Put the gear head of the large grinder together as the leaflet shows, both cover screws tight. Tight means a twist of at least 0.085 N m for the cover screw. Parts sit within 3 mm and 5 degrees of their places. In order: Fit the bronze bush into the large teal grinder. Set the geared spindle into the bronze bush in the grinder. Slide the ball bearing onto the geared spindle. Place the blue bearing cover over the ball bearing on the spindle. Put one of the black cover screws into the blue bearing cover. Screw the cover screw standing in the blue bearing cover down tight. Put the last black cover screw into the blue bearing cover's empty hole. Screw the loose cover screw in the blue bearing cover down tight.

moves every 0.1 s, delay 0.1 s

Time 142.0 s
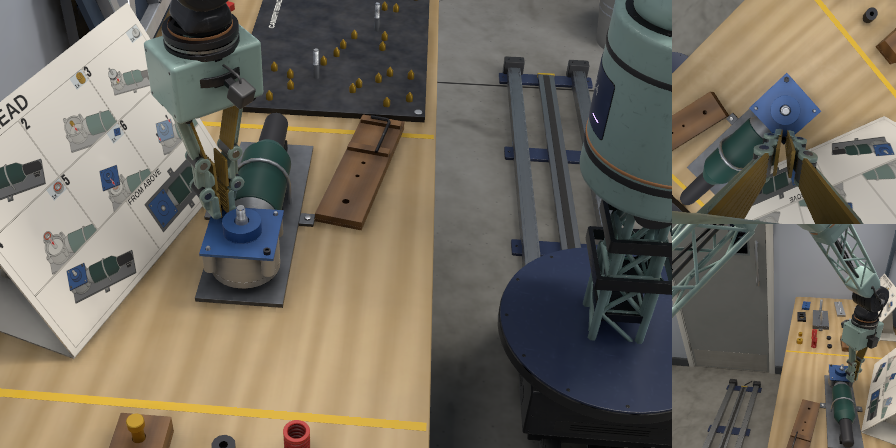C540 R462694491500600500413500451008e538530533

R500500500500540500500
R500500501500540500500
R500500501500540500500
R500500501500540500500
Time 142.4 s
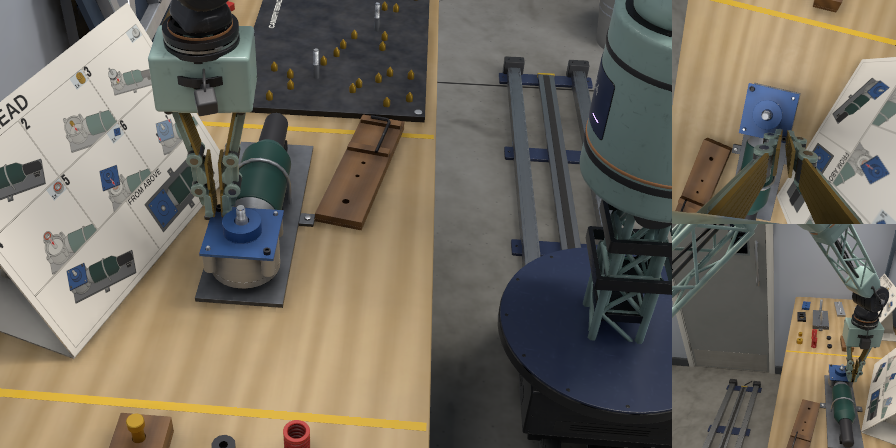C540 R461694491500600500400500509008e538530534

R500500501500540500500
R500500501500540500500
R501500501500540500500
R501500501500540500500
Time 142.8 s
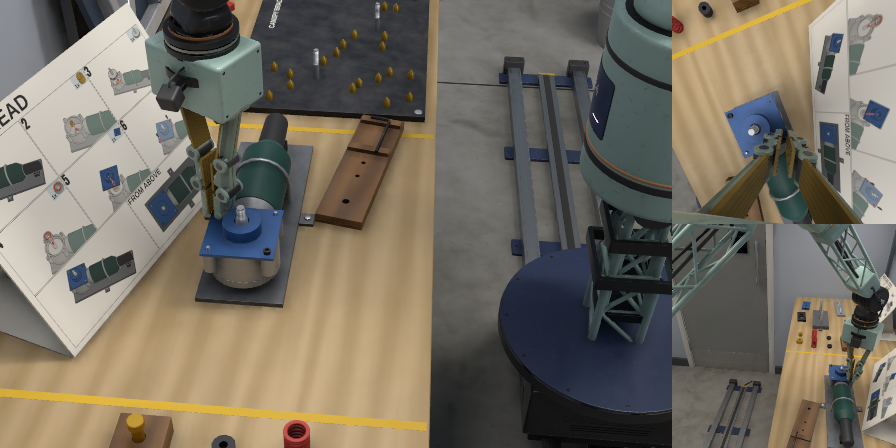C540 R461694491500600500423500564008e538530534

R501500501500540499500
R501500501500541499500
R501500501500541499500
R501500500500540500500
